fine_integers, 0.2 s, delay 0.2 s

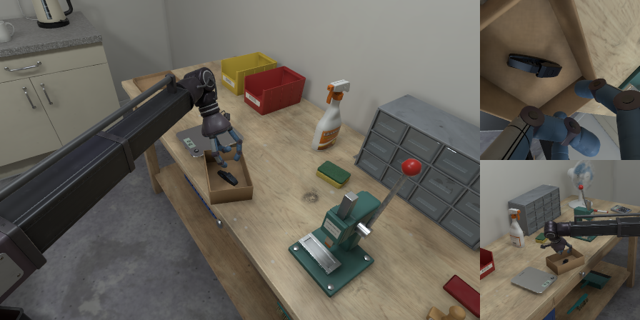R 383 -742 87, -51 -7 -86, -85 -11 52, 38, tips 0 28 103, 23 13 147, -23 13 147. Camera -171 -391 673, 61 -44 -67, -56 -83 4
38275,-74171,8708,20178,-17736,-4877,3849,0,2846,10263,2327,1315,14686,-2301,1324,14698

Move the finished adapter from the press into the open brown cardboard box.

38276,-74177,13514,20176,-17733,-4879,3847,0,2845,10164,2390,1318,14720,-2251,1312,14684
